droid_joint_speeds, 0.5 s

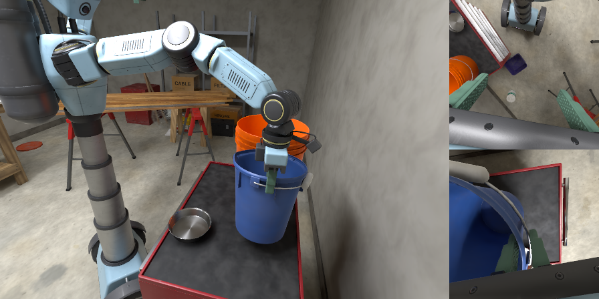R joints 107 34 128 52 45 65 -31, 381 -695 287, 0 0 -100, -64 -77 0, 19. L joints 162 16 -113 76 -25 110 -123, 290 80 758, 0 0 -100, 0 100 0, 110. Torso joints 485. Camera 26 -1038 628, 47 76 -45, 86 -52 3

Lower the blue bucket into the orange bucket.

[0.15, -0.06, -0.11, 0.10, -0.02, 0.06, 0.05, 0.91, 0.00, 0.01, 0.00, 0.00, 0.00, 0.00, 0.00, 0.00, -0.001]
